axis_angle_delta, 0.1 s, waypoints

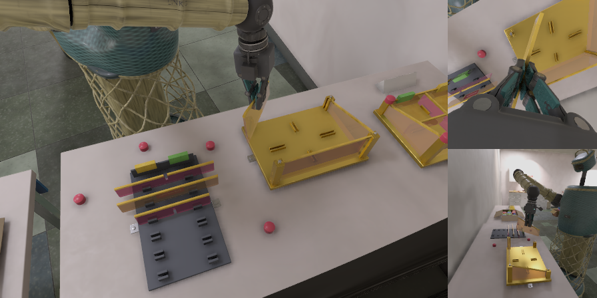R 653 -46 214, 15 4 -99, 92 35 15, 4. Base. Camera 953 -491 736, -40 42 -82, 74 68 -1

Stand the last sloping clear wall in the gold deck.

position: 2.1 -0.6 -0.2; rotation: -0.18 0.29 0.94 13.6; gripper: 0.0
base: 0.0 0.0 0.0
